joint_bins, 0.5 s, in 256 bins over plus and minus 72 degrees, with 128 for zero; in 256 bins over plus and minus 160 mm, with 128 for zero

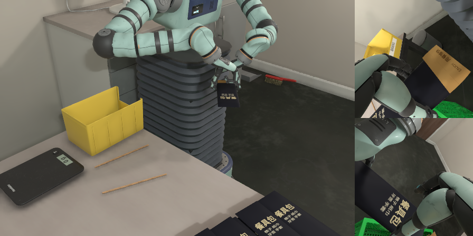R joints 23 76 -19 128 89 -68 29, 417 -254 175, 0 1 -100, 77 64 1, 55, tips 12 -8 104, 12 83 106, 5 37 63. L joints 63 0 -50 76 108 -102 -39, 357 -167 117, 9 -11 -99, 77 64 0, 70, tips 13 1 105, 18 -81 106, 4 -81 105. Torso joints 241. Camera 1056 -1166 737, -59 61 -53, 73 69 -1

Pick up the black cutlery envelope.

83 146 161 128 138 151 103 102 128 133 122 129 114 119 128 128 128 130 132 129 137 115 139 156 172 128 128 128 128 128 128 128 128 128 128
